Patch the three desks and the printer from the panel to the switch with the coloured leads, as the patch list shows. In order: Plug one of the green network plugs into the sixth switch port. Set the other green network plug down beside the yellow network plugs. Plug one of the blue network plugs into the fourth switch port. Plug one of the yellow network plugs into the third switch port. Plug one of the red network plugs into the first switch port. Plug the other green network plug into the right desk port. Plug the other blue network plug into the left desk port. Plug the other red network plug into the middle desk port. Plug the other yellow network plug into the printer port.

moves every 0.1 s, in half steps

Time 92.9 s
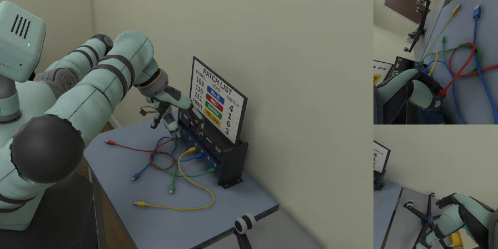C537 R509628418500600500600500496081t513490603i518589604m503590605e464585346 L512745551528595517447500585009t512473604i520451606m505450605e439650555

Lt502487496i499508497m500505498
hold
hold
L500496500
L504496501500498498500
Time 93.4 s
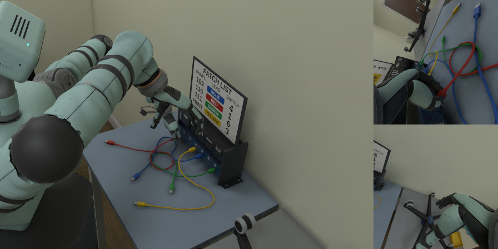C537 R509628418500600500600500496081t513490603i518589604m503590605e464585346 L512745551528594517446500584010t513473604i521451606m506450605e440650555

L508496501498496498500
L508496503498496498500
L509496506
L509496506500498500500
L510496504
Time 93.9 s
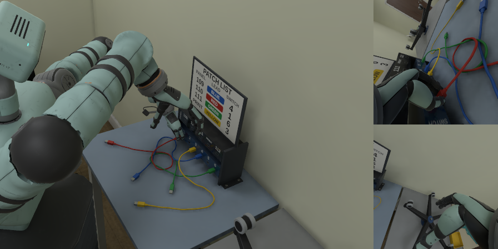C537 R509628418500600500600500496081t513490603i518589604m503590605e464585346 L515745552528594517444502583010t513473604i521451606m506450605e441652555

L508496503
L505496505t502484495i498509497m499506497
L505496505t501482494m499507497
Lt501481493i497511496m499508496
hold
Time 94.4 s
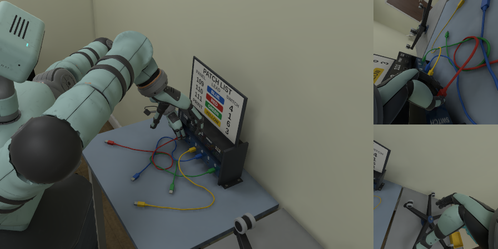C537 R509628418500600500600500496081t513490603i518589604m503590605e464585346 L516744553528594517444502583010t514473604i521451606m505450605e442652554

hold
Lt502478491i497514494m500510495
Lt504467483i496519491m499515492
Lt504465481i496520490m499517491
Lt504464480i495521490
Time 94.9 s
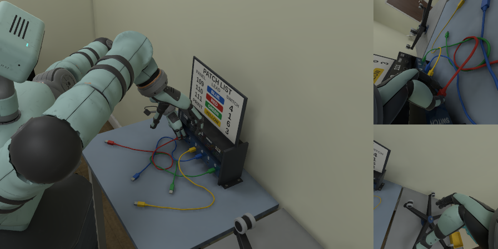C537 R508628418500600500600500496081t513490603i518589604m503590605e464585346 L516744553528594517444502583008t513472604i519451606m503450605e442652554

L503496505t504465480m501517491
L505498507
L505498507
L507498509
L511500510
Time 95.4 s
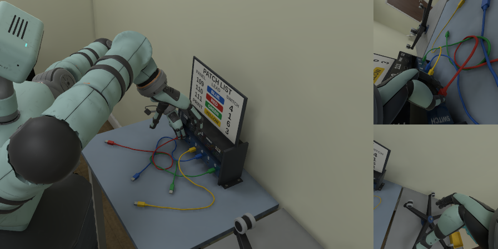C537 R508628418500600500600500496081t513490603i518589604m503590605e464585347 L517744553528595517444502583008t514471604i522451606m506450605e442653554

L510500512
L510500514
L512500514
hold
hold
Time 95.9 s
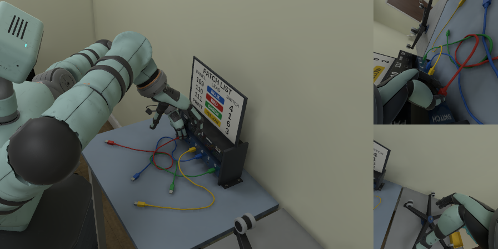C537 R508628418500600500600500496081t513490603i518589604m503590605e464585347 L518744554528595516444502583008t515471604i522451606m506450605e443654554

L501498506t502473487i495516493m498514493
L500498502t500490497i498505498m499505498
L500498502t500501500i500499500m500499500
L498496502t500501500
L492482497t500502500i500498500m500499500
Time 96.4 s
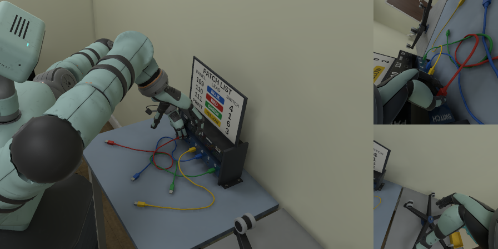C537 R509628418500600500600500496081t513490603i518589604m503590605e464585347 L518744554528594517444502583013t515473604i523448606m506447606e443653554

L483468491500504500500t500502500i500498500m500498500
L459460477500518500500t499505500i500494499m500495500
L439460464500534498500t499508500i498490499m500491500
L428470456500546500500t498507500i498492499m500494500
L425482453500554502500i498496500m499496500
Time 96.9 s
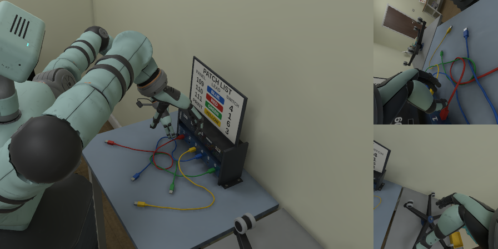C537 R508628418500600500600500496081t513490603i518589604m503590605e464585346 L504736546532594510469501595028t514481604i521439605m506440605e436643556

L435490451498560502500
L448494449498562502500
L462496445499564504500i499501500
L478498440501566504500
L496500439501566504500
